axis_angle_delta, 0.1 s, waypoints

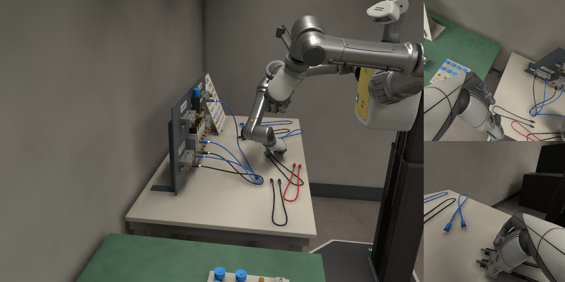R 468 -160 12, 25 -51 -83, -91 -42 -2, 5, tips 18 37 119, 18 70 124, 7 47 80, -11 43 71. L 455 505 463, -12 -74 -66, -59 -48 64, 12, tips 16 -30 122, 18 -71 123, 6 -47 80, -11 -43 71. Base. Camera 471 1555 759, 16 -91 -37, -99 -17 0

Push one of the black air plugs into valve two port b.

right position: 0.0 -0.2 -1.0; rotation: -0.36 0.92 0.11 1.2; gripper: 0.5; thumb: 0.0 -0.2 0.3; index: 0.1 -0.5 0.0; middle: 0.0 0.0 0.0; ring: 0.0 0.0 0.0
left position: 0.2 0.0 0.0; rotation: 0.62 0.79 0.03 0.1; gripper: 1.2; thumb: 0.0 0.0 0.0; index: 0.0 0.0 0.0; middle: 0.0 0.0 0.0; ring: 0.0 0.0 0.1
base: 0.0 0.1 0.0
